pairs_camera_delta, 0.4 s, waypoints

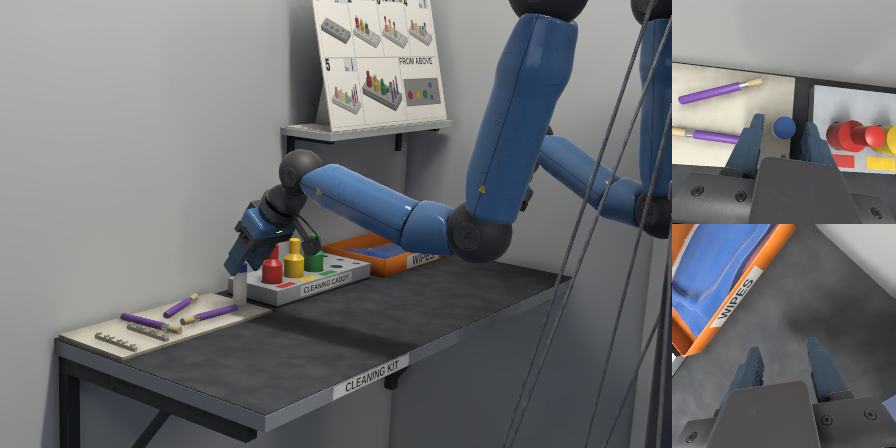R 309 13 2033, -37 82 44, 91 22 36, 50. L -163 69 1724, -48 69 54, 66 -13 74, 44. Base. Camera 517, 5 -98 -21

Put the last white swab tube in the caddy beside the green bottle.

R: position x=+0 y=+0 z=+0 | L: position x=-6 y=+9 z=+8 rotation rx=-0.1 ry=-0.2 rz=+0.1 | base forward=+0 left=+0 turn_left=+0.0
